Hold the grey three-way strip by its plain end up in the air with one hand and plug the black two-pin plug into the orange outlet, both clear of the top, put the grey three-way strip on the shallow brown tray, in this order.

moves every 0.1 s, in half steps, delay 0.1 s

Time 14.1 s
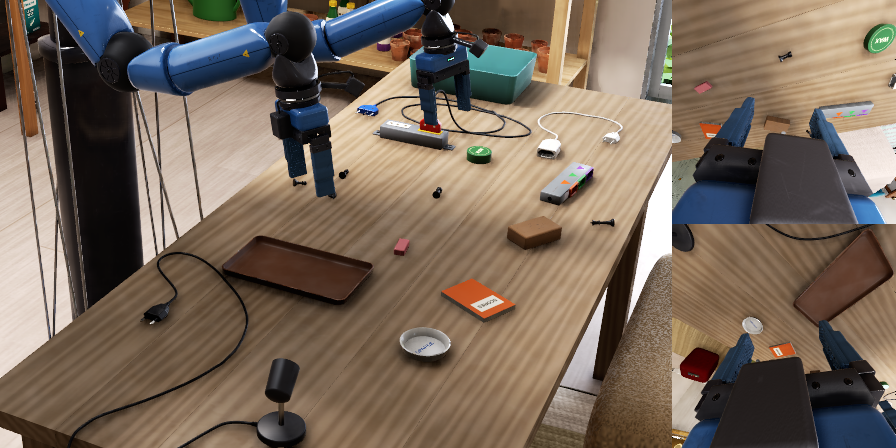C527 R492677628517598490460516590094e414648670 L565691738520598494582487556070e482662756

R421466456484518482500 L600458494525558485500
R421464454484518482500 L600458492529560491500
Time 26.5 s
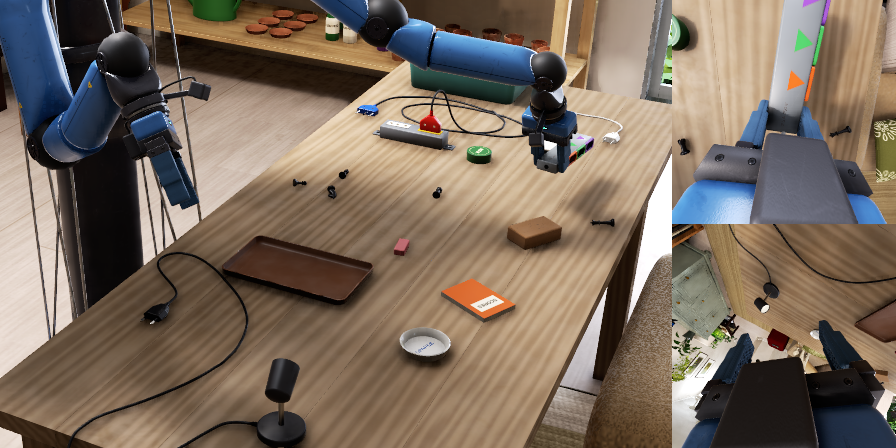C527 R450674604542579454501550587094e386681676 L614718742520594529582500443043e526645744

hold
R500500500
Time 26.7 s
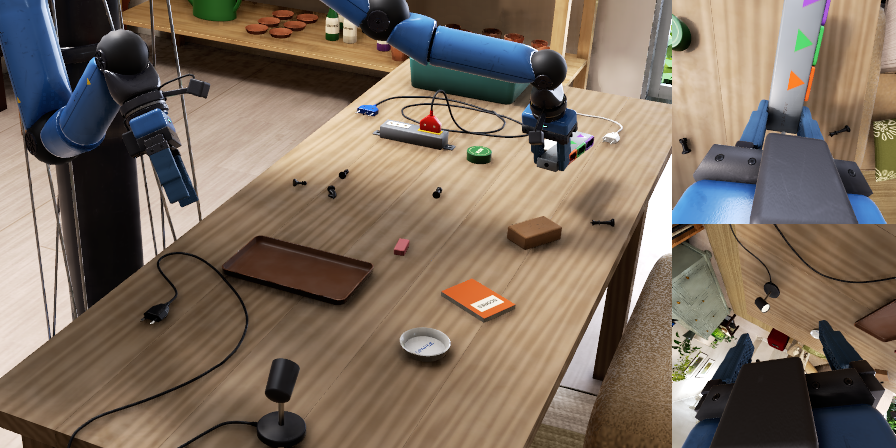C527 R450674604542579454501550587094e386681676 L614718742520594529582500442043e526645744

hold
hold
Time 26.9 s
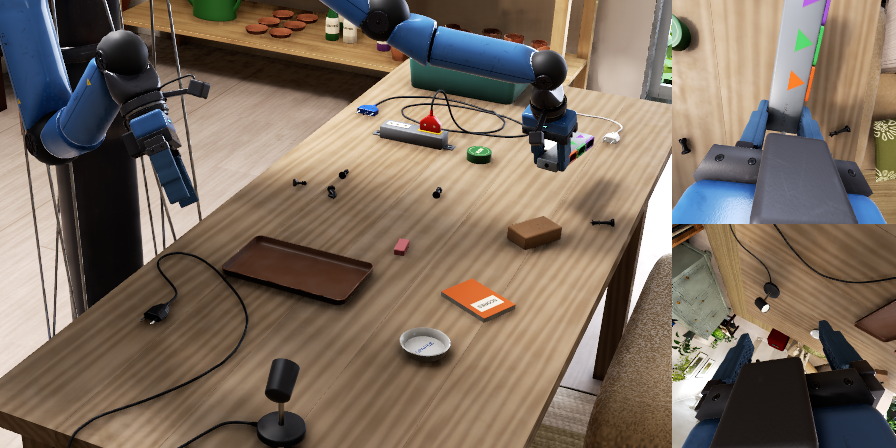C527 R450674604542579454501550587094e386681676 L614718741520594529582500443043e527645743

R497510506501494506460 L482492504502512500500
R491524513501490512500 L462486506500524502500
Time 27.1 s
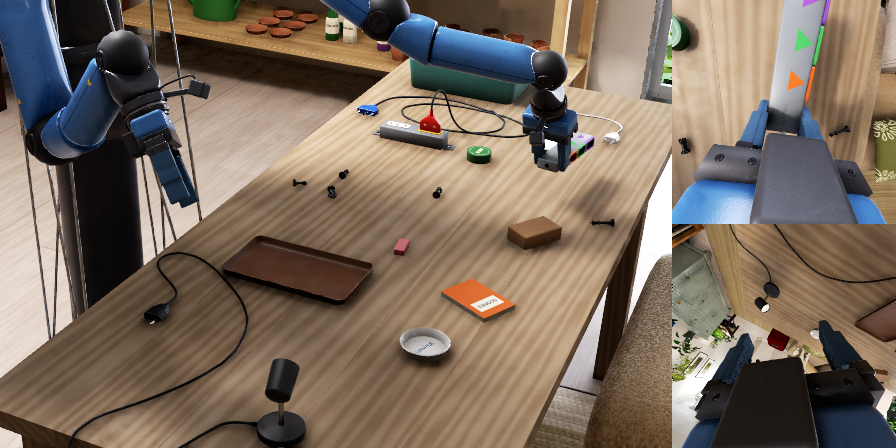C527 R450675604541579455499550587094e386681676 L613718742521593529580501439043e524649744

R488534517502486516500 L447484510500530504500
R488538519502482518500 L439480512500534504500
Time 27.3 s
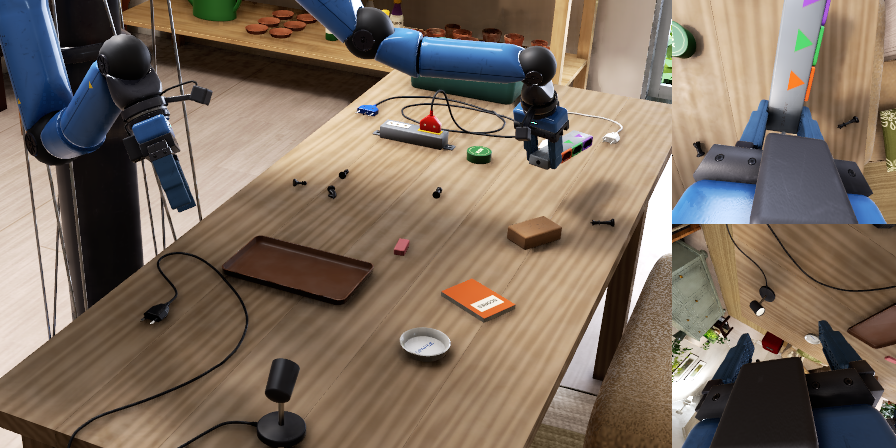C527 R449679606538582458491549587078e385681677 L607716743523594526572501431043e516658747

R486544522504478520500 L431478513500540504500
R481558528504472524500 L419474514502548504500
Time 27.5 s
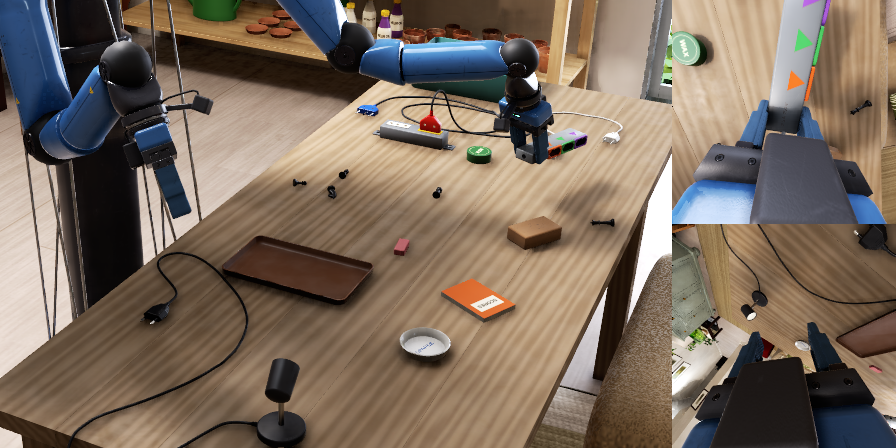C527 R447684609535585462480547586054e384682679 L600714744526594522561502421043e507666749

R477568533505468528500 L409472516504554504500
R477572535505464528500 L403470518506556501500
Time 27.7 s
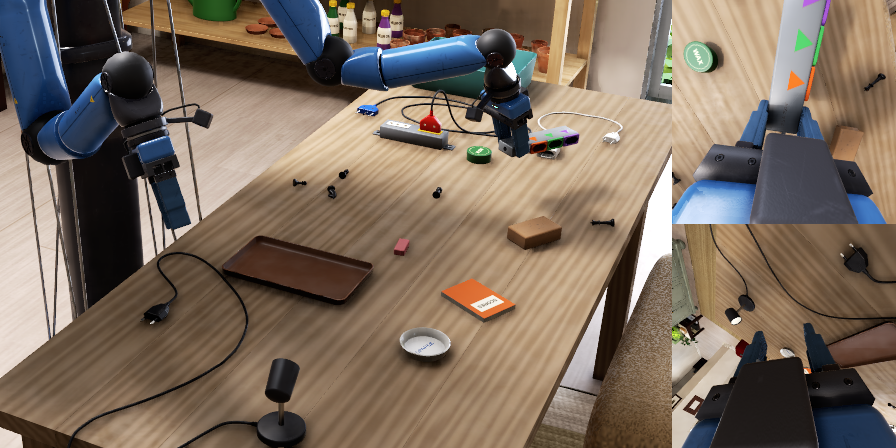C527 R445692612530589467465542583054e382683681 L590711745529594517543504410043e497674752

R477572535505464528500 L403470518506556499500
R477570535507464525500 L405472516506556499500
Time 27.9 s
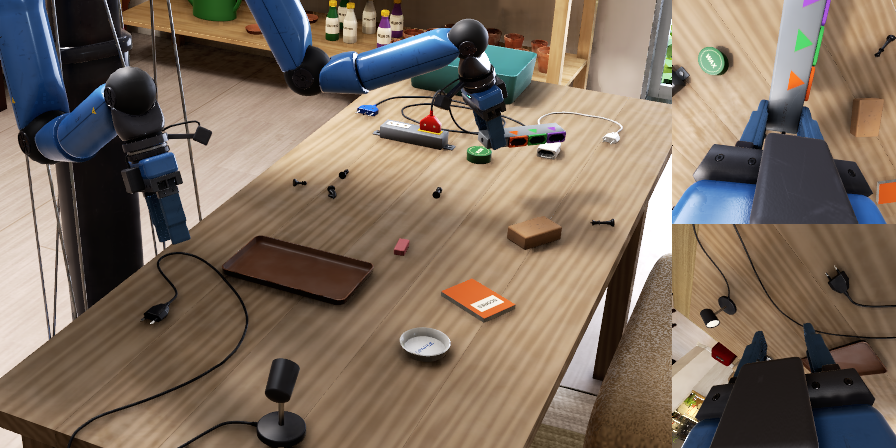C527 R442700616525593473449536578054e380683683 L579707747533594513522505403043e486679755

R479570534506462521500 L407470516508556499500
R479570534506462519500 L407470518508556497500
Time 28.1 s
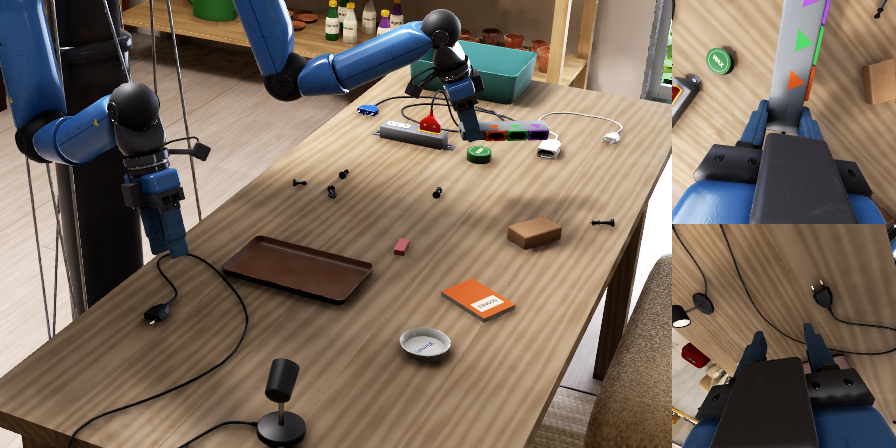C527 R440708620520595478435530570054e378684686 L569704749535593508501508400043e476682758

R479566532506464519500 L407472518508554495500
R483556528506468515500 L411472515509552493500
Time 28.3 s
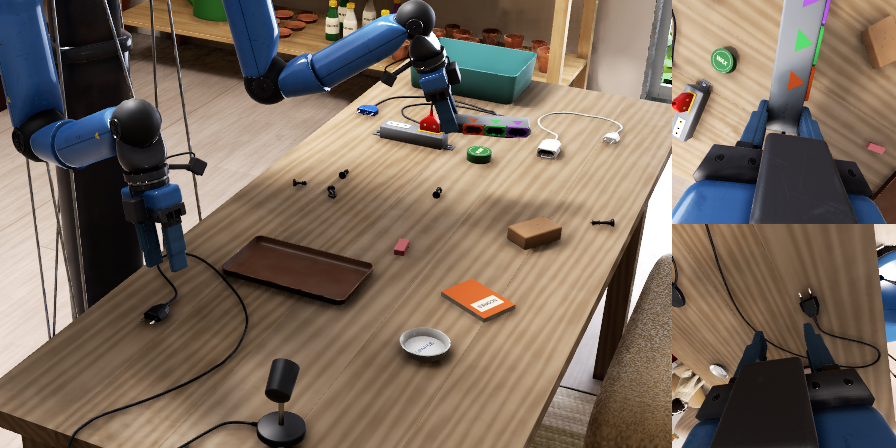C527 R438716624516597483424523561054e376685688 L558701751538592502480511403043e466685760

R484548524505474512500 L423474512509546493500
R490534515503480508500 L441480508508534495500
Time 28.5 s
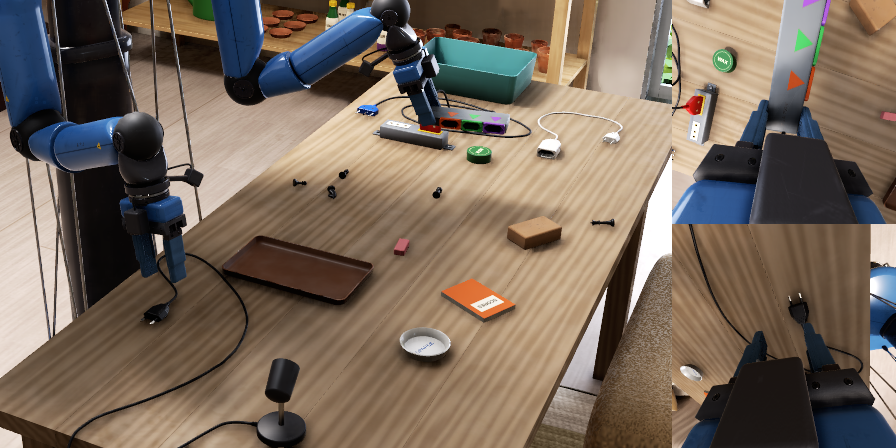C527 R436721626513598487417518552054e375685689 L550698752541591498464515408043e458686761

R493522509502488504500 L462488506504522498500
R496510504 L484496504
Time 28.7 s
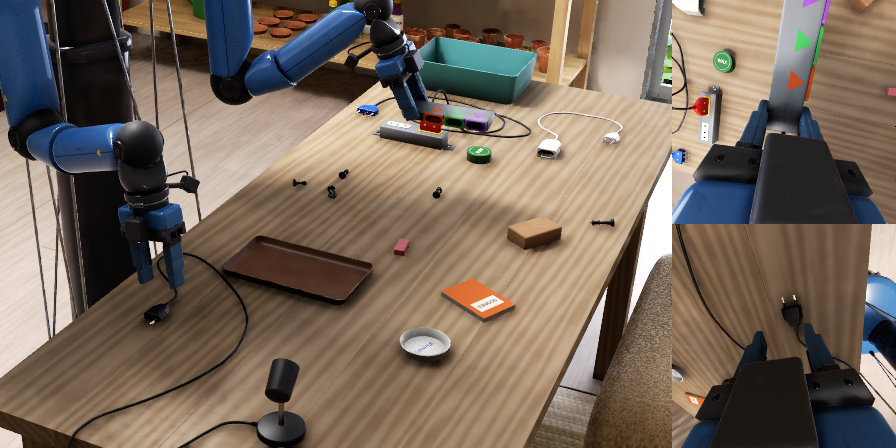C527 R435724627512599488414516548054e374685690 L545696753542591496456517412043e453686762

R500502502
R502498500500500500500
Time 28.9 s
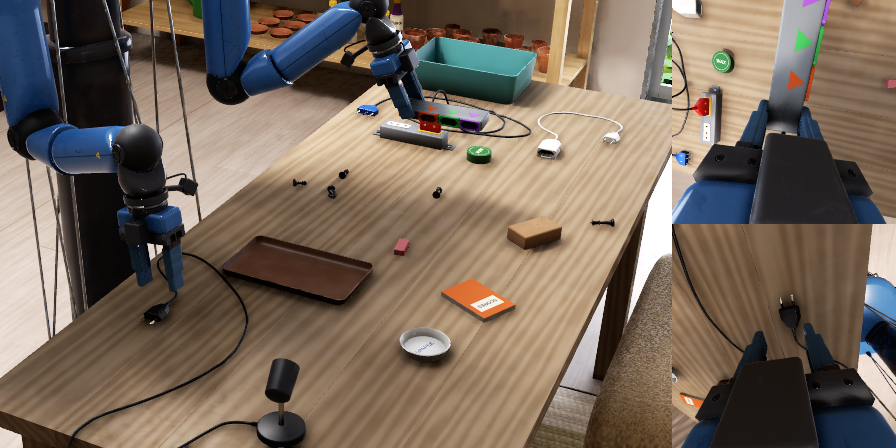C527 R435724628512599488414516548054e374685690 L545697753542591496455517412043e453686762

L500498500500500498500
hold
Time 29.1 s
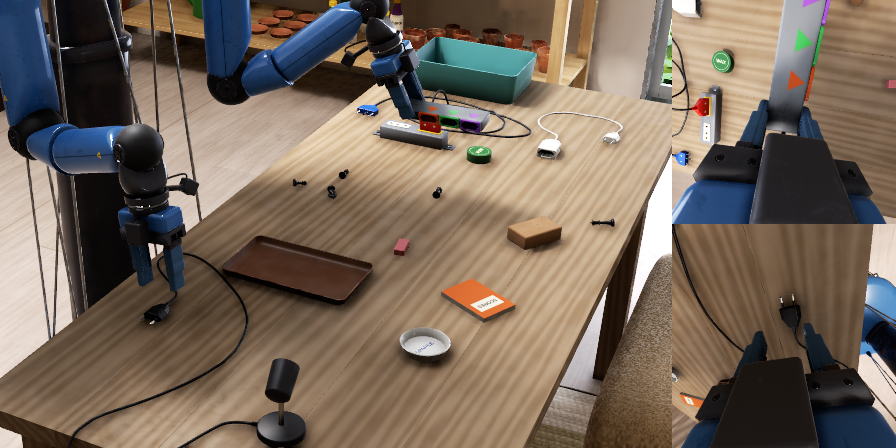C527 R435724627512599488414516548054e374685690 L545697753542591496455517412043e453686762

hold
R496516502507496507494
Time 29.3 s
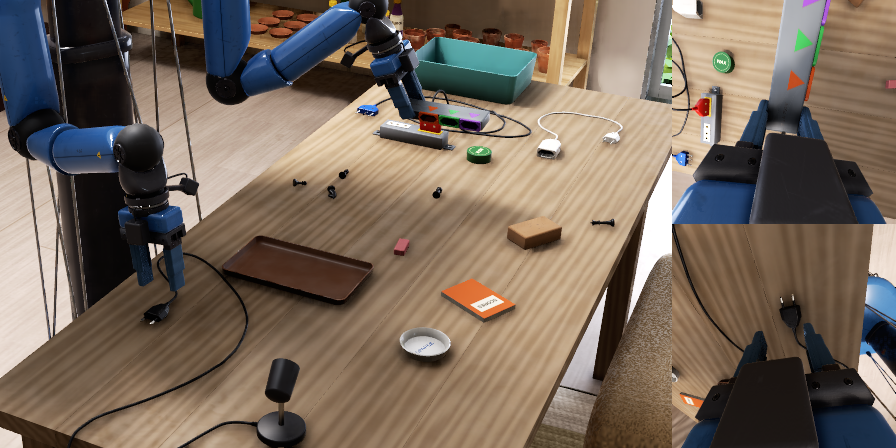C527 R435724627512599488414516548054e374685690 L545696753542591496455517412043e452686762

R494532505514494515500
R494546505514494515500
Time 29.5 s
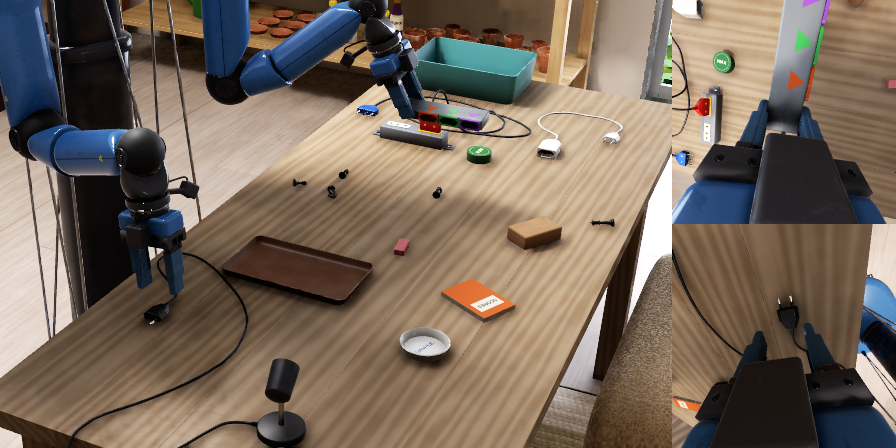C527 R435728628506600494412509546054e376685688 L545696753542591496455517412043e452686762

R496552502513494513500
R496544502509496509500
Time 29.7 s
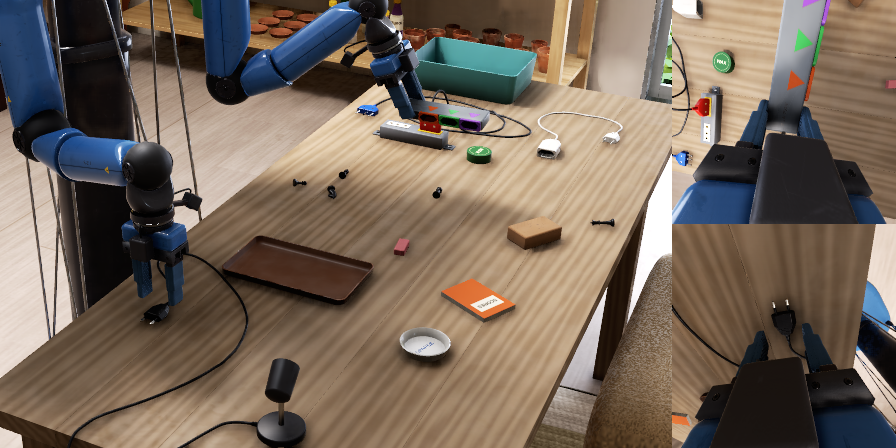C527 R434734628501600499411501545048e378684686 L545697753542591496455517412043e452686762

R498528500
R498514502
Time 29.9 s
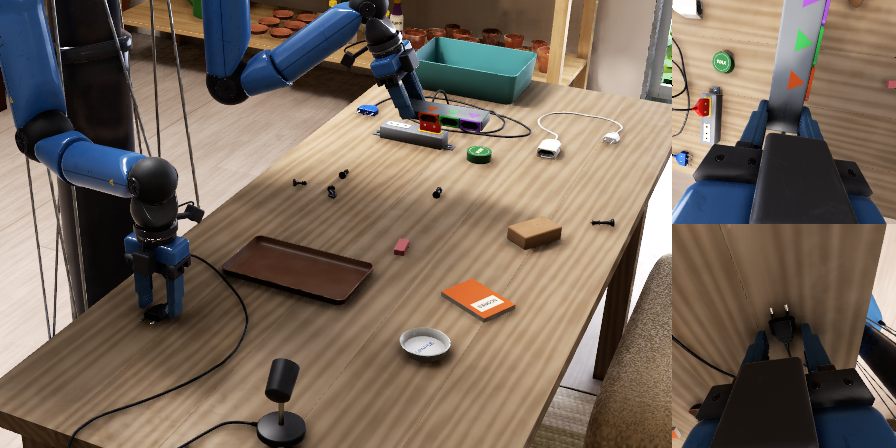C527 R434737628499600500410499544048e379684685 L545697753542591496455517412043e452686762

hold
hold
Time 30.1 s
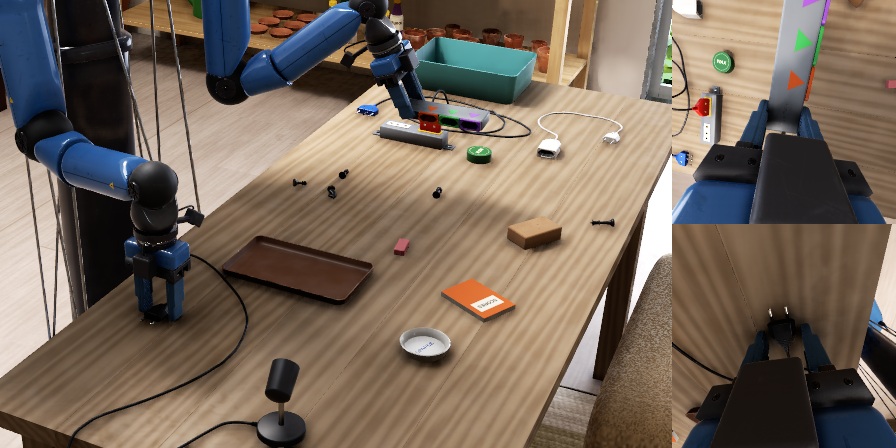C527 R434738629500600500410500544048e378684685 L545696753542591496455517412043e452686762

R500500500500500500475
hold
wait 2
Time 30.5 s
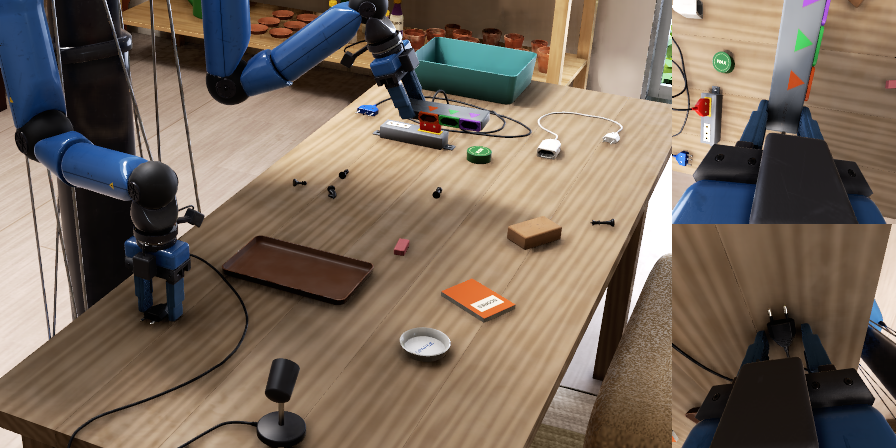C527 R434738628500600500410499544048e378684685 L545697753542591496455517412043e452686762

hold
hold
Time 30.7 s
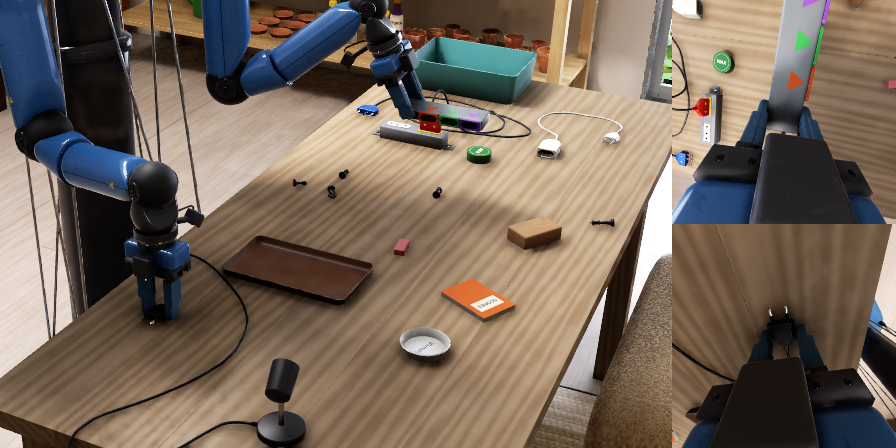C527 R434738628500600500410500544034e378684685 L545696753542591496455517412043e452686762

hold
hold
R500478500 L490502483500506500500
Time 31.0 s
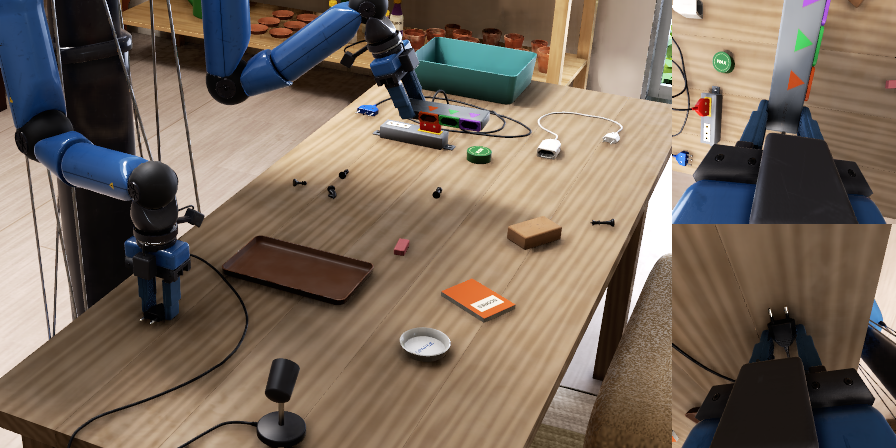C527 R434738629500600500410500544034e378684685 L545696753542591496455517412043e452686762

R502454500500498498500 L478506464500514502500
R510432501498488496500 L466508443500522502500
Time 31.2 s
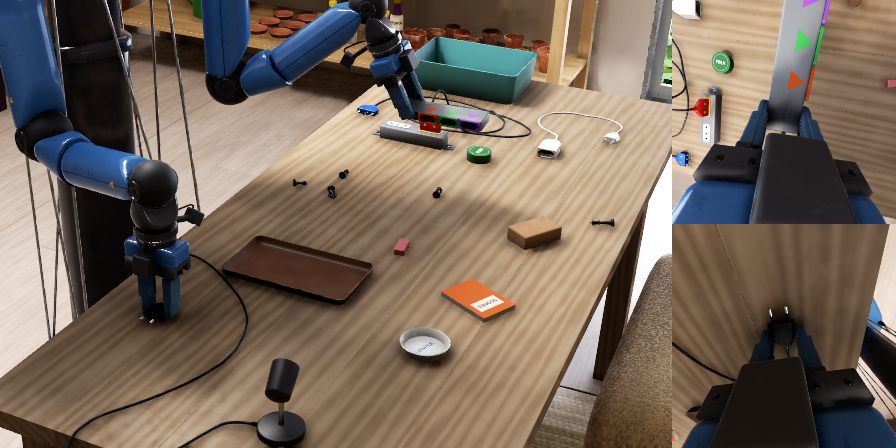C527 R434734628500600500410500544034e379684685 L543697750542591495452517414043e451686762

R519418504493474493500 L456510428500526500500
R531426507491460489500 L449512419500530500500
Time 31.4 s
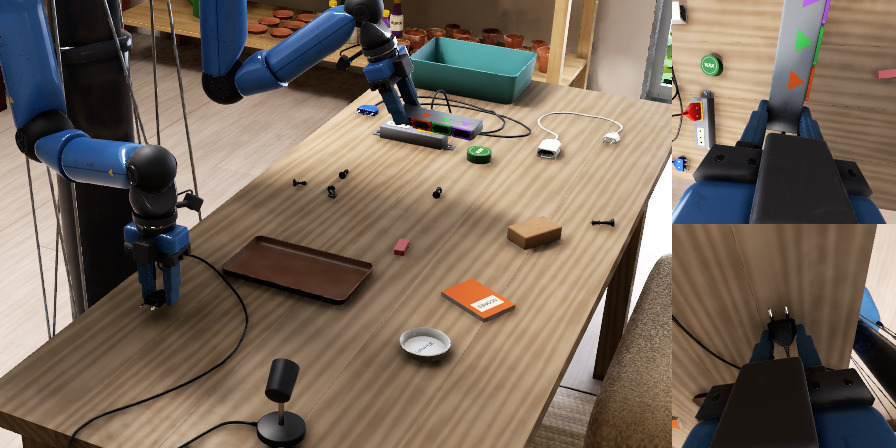C527 R436726629502600498407502538034e379684685 L539698743540591492444517419043e447685763

R541442510487450487500 L445514413500532500500
R545454509484444486500 L446514411500534500500
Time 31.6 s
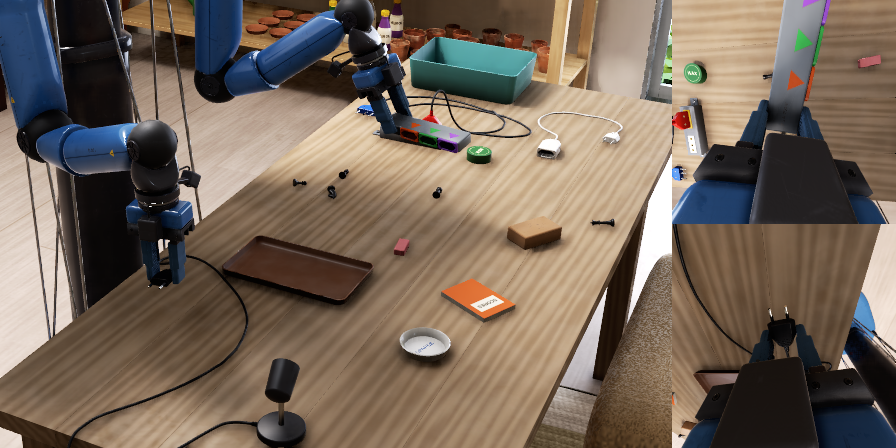C527 R439719630507600495403508521034e380684685 L533700734539591487435518426043e444685766

R545462511483444488500 L446514411498534500500
R543466512481444490500 L446514411498534498500
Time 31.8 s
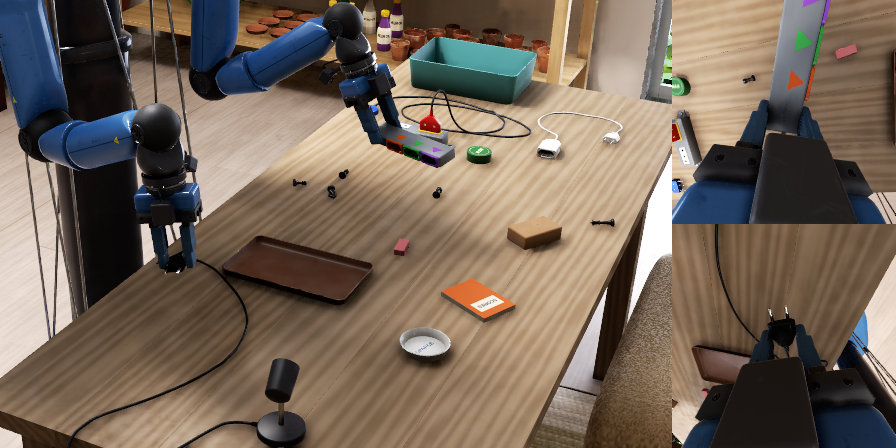C527 R444714631514599491401514499034e380684686 L528701724537591483426518435043e443685768

R540470514481444490500 L446514409498534498500
R536476518481444494500 L446514409498532496500
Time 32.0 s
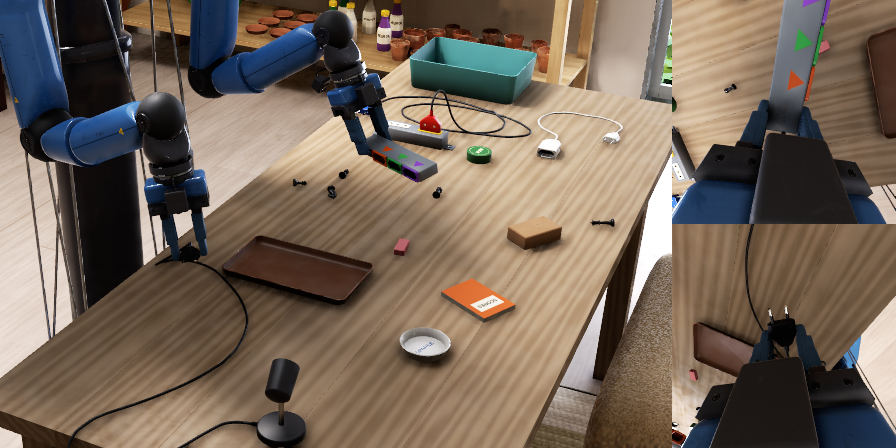C527 R449710632520597487404516476034e380684687 L522703714536591478419519445043e443685770

R535484523479444496500 L444514409496532496500
R531492527482444500500 L444512411496534496500
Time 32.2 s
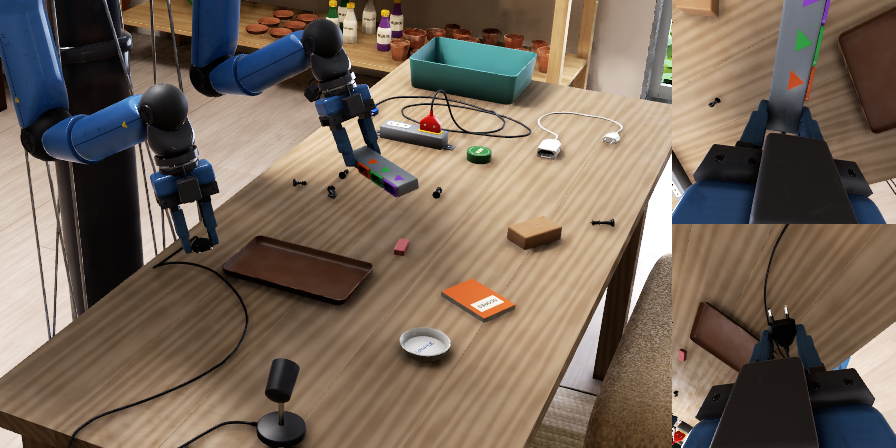C527 R453708634525596485412516455034e380684688 L516705704534590474413520455043e444685771

R527498529482444502500 L446512411497534494500
R524506534482444504500 L446512409497532494500
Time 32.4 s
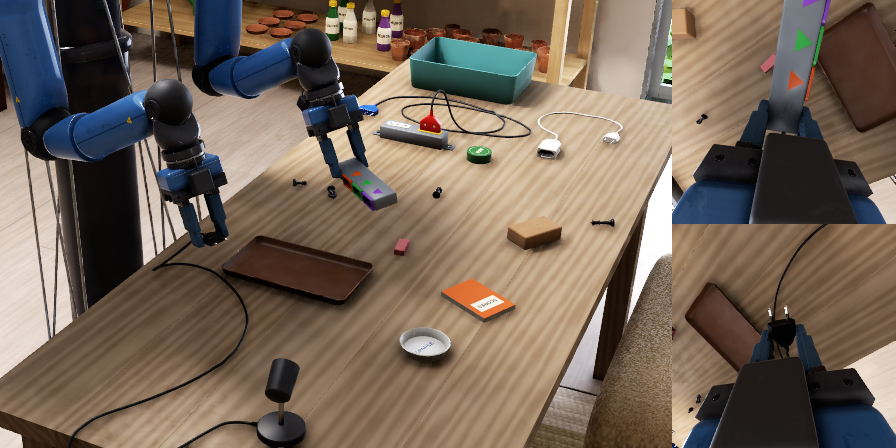C527 R457707638528595484424511436034e380684689 L510706694532589469408521466043e447685771

R520514536485444508500 L446512411495532494500
R516522539487444509500 L449512415495532492500
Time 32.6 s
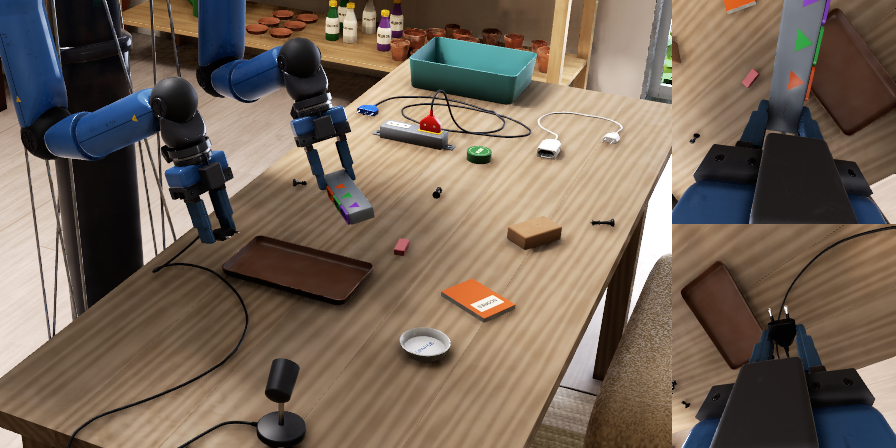C527 R459708642530594483440505420034e379684690 L504708684530589465405523477043e449685769

R515528543489442511500 L454512422495528492500
R517528545489442511500 L466508441495520494500
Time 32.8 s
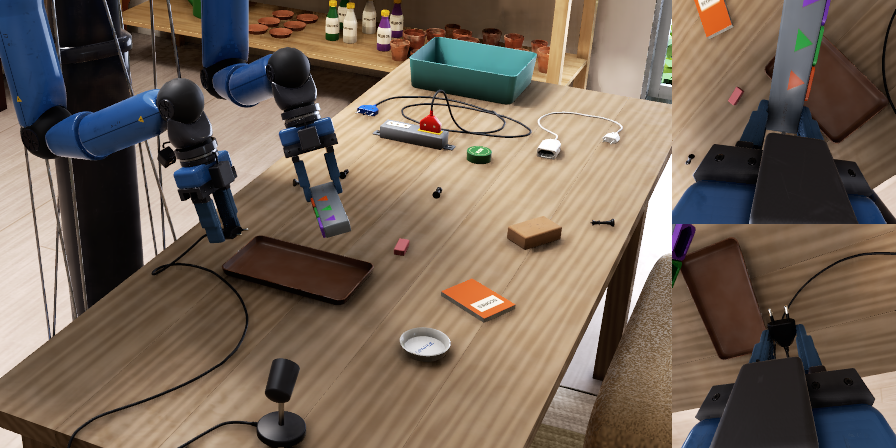C527 R461711646529594485459499409034e379685691 L498710675528587460404526488043e451686767

R527524543491444509500 L476504460498514496500
R544512538493456507500 L488500479498508498500
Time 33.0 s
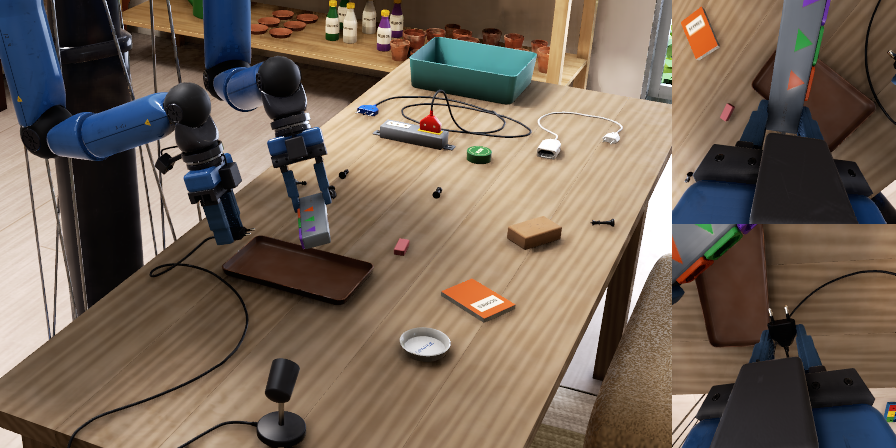C527 R463714651528595488480493402034e379684692 L495710669527586457404528494043e452686765

R559502528494468505500
R556494516496482502500
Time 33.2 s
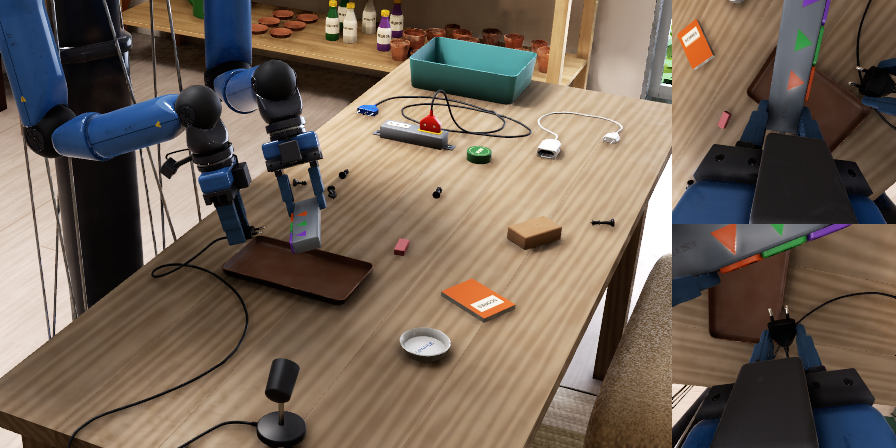C527 R469716655528596490496490401034e384684691 L494711668527586456404528497043e452686765

R541490506
R520492502
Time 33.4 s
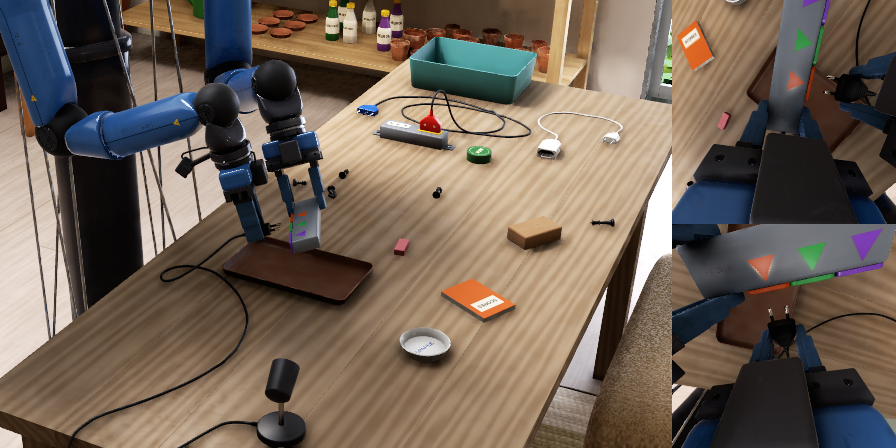C527 R475715656527596490501489401034e388682689 L494711668527586456404528496043e452686765

hold
hold
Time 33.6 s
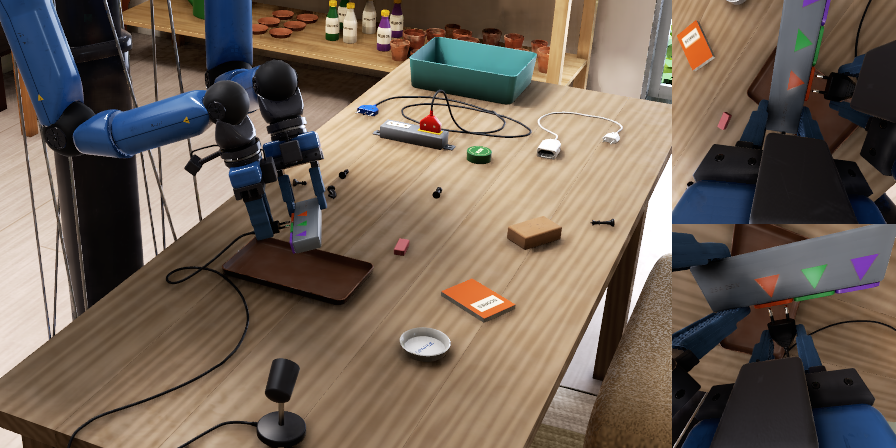C527 R476714656527596490501489401034e389682689 L494711668527586456404528496043e452686765

hold
hold
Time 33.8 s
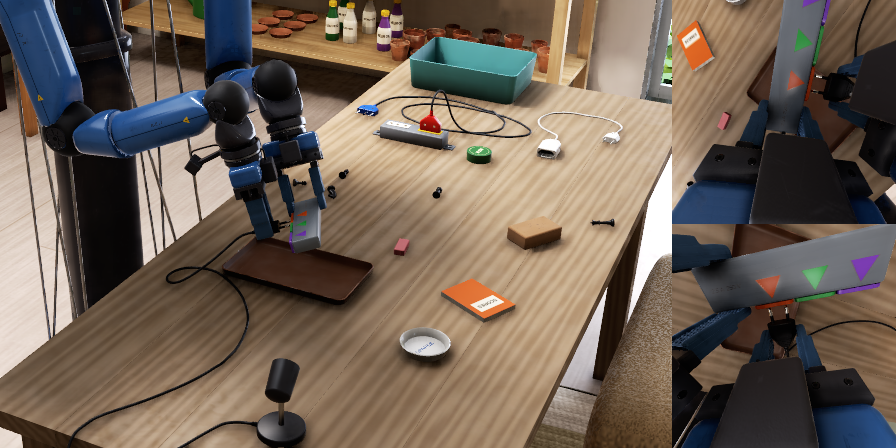C527 R476714656528596490501489401034e389682689 L494710668527586456404528496043e452686765

R512496501
R521494504502498500500
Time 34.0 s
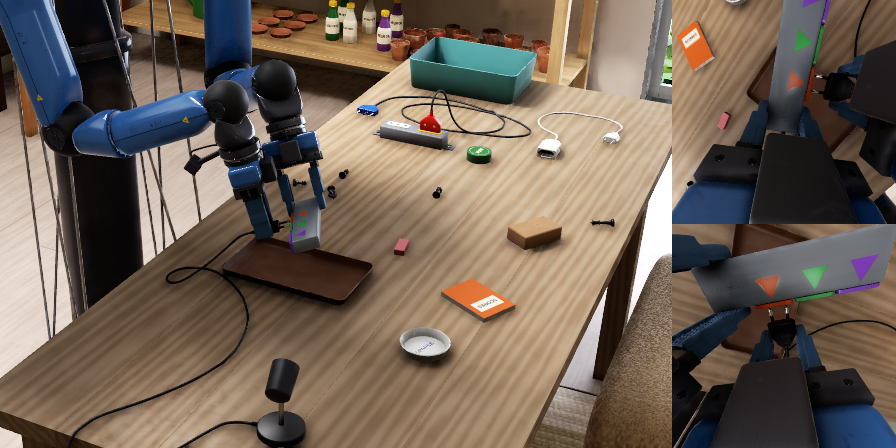C527 R476714656528596490501489401034e390682689 L494710668527586456404528496043e452686765

R523494504
R518496502
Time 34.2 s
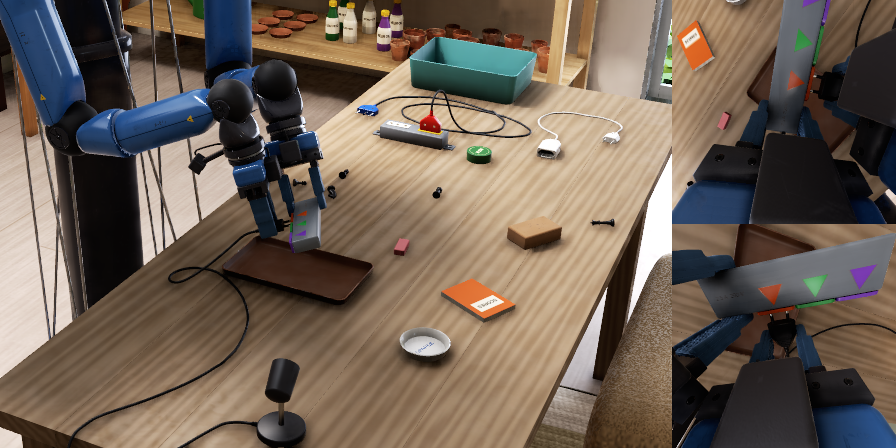C527 R479714657528596491502490400034e392681688 L494711668527586456404528496043e452686765

R516494500
R512496501
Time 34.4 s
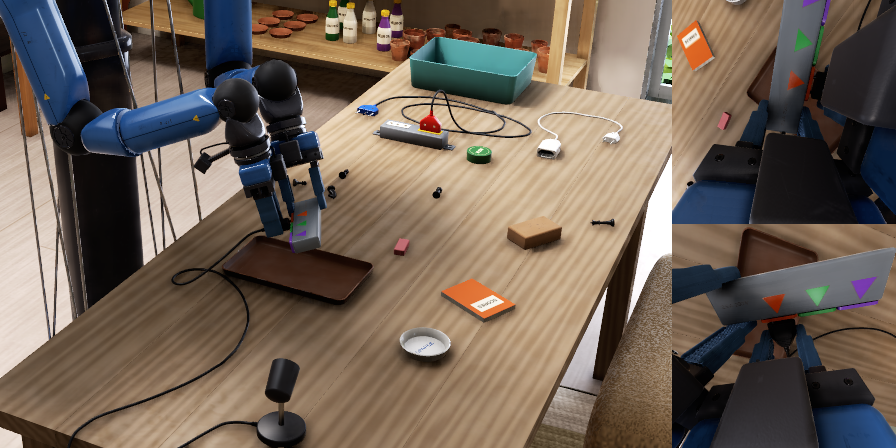C527 R481713657528596491502490400034e394681688 L494711668527586456404528496043e452686765

R512496503
R514494501
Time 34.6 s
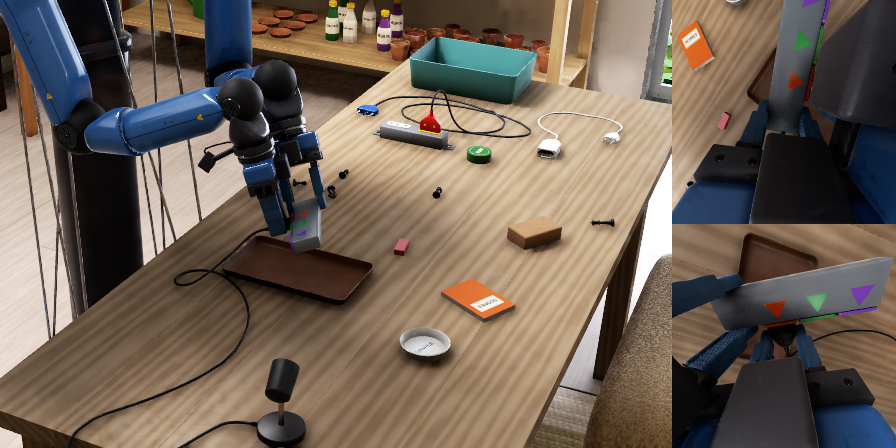C527 R482713657528596491502490400034e395680688 L494710668527586456404528496043e452686765

R514494501
R514494501
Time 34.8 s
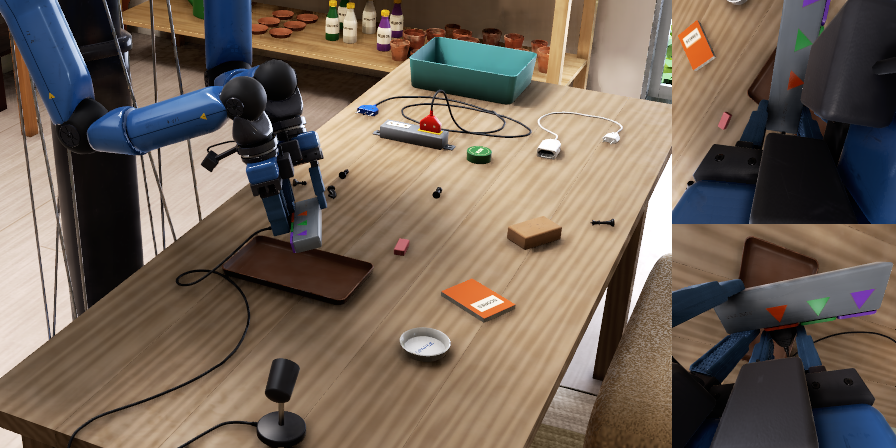C527 R484712657527596491502490400034e396680687 L494710668528586456404528495043e452686764

hold
R506496501
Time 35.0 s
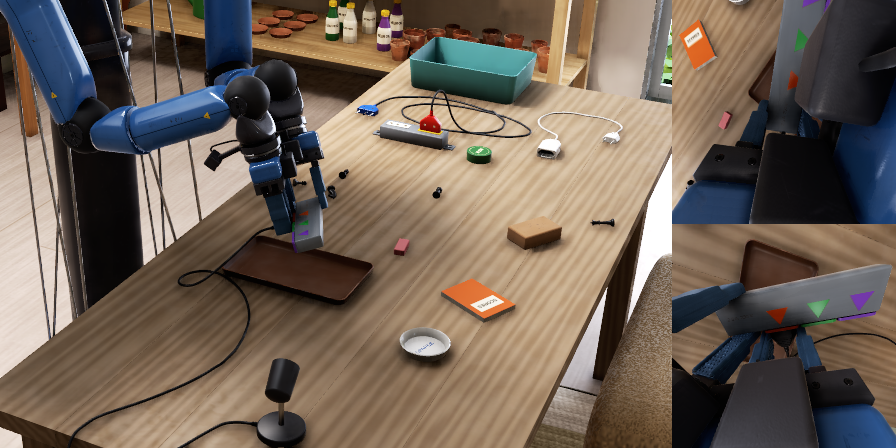C527 R485712657528596491502490401034e396680687 L495710668527586456404528495043e452686764

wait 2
R500498500
R498498500500500500510
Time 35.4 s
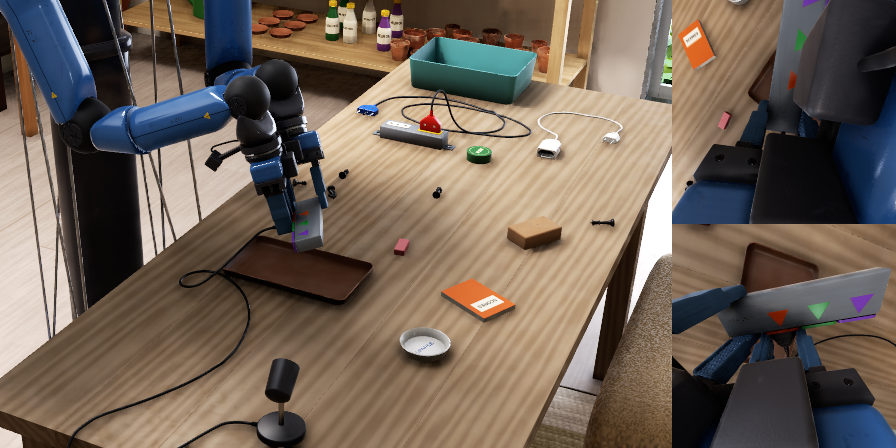C527 R485712657528596491502490401034e396680687 L494710668527586456404528495043e452686764

R498498500500500500504
hold
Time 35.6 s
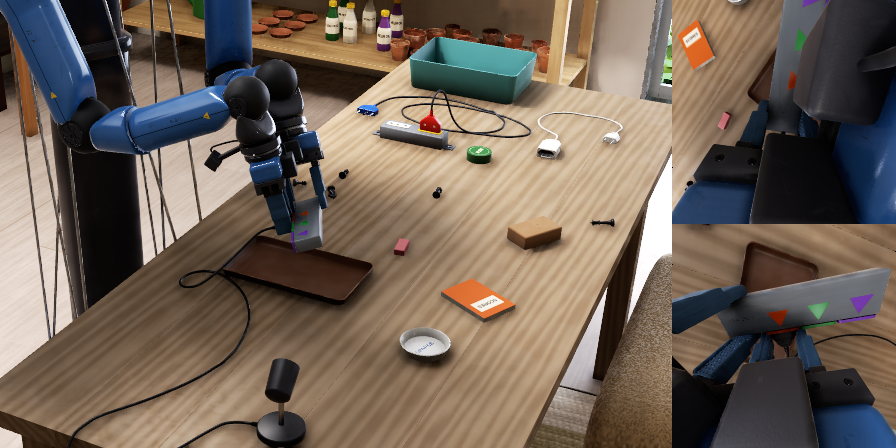C527 R485712657528596491502490401034e396680688 L494710668527586456404528496043e452686764

L498500500500502500500
hold
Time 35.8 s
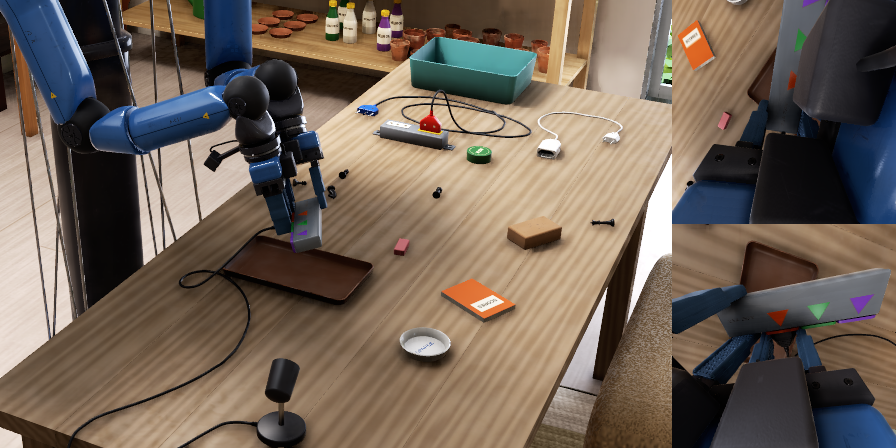C527 R484712657528596491502490401040e396680688 L494710668527586456404528496043e452686764

L498500498
R498500502
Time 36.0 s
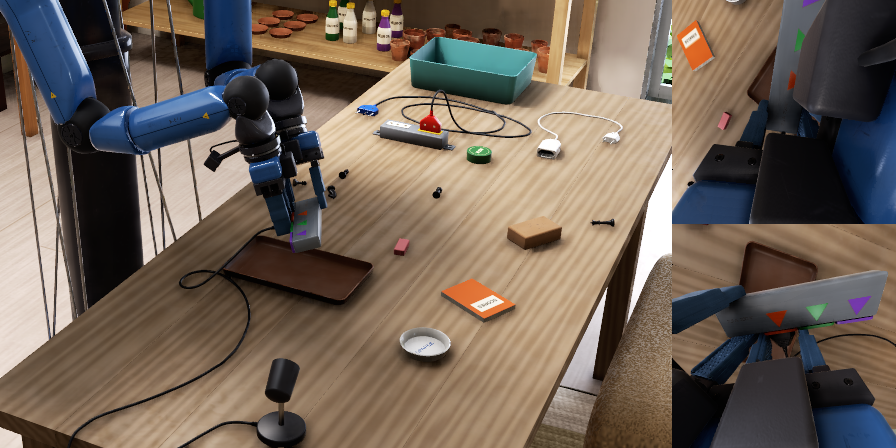C527 R485712657528596491502490401038e396680687 L494710668526586456404528497043e452686765

R486502499
R474506499
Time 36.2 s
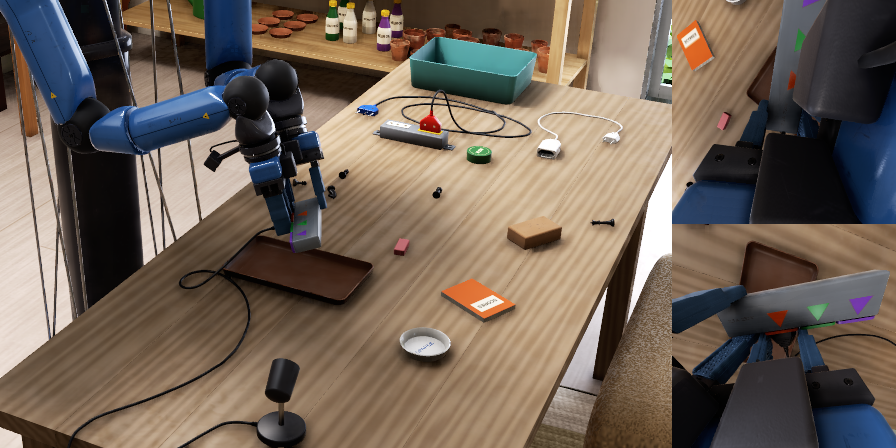C527 R484712657528596491502490401038e395680688 L494711668526586456404528497043e452686765

R474508501
R480504500
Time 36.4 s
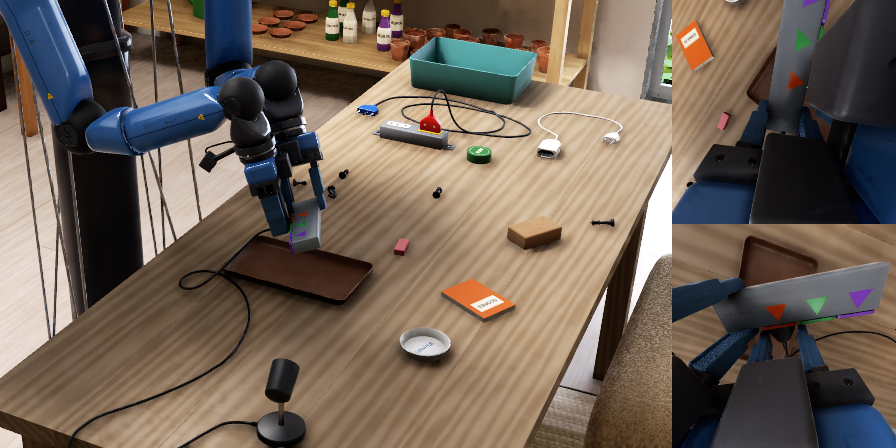C527 R481713657528596491502490401038e392681688 L494711668526586456404528497043e452686765

R488504499
hold
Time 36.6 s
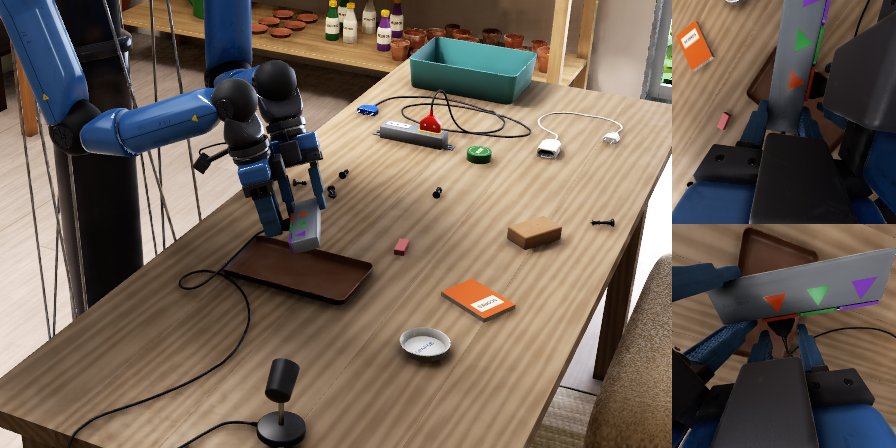C527 R479714657528596491502490401038e391682689 L494711668526586456404528497043e452686765

hold
R500498500500500500484
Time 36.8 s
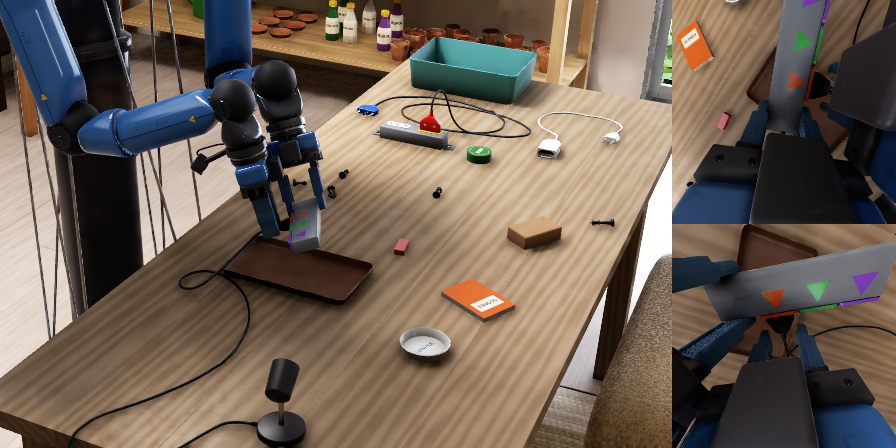C527 R479714657528596491502490401038e391682689 L494711668526586456404528497043e452686765

R500498500
hold
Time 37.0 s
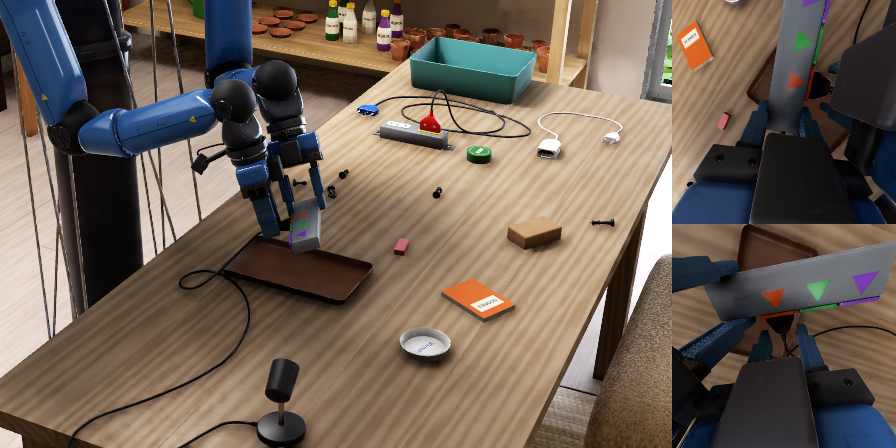C527 R479714657528596491502490401038e391682689 L494711668526586456404528497043e452686765

hold
hold
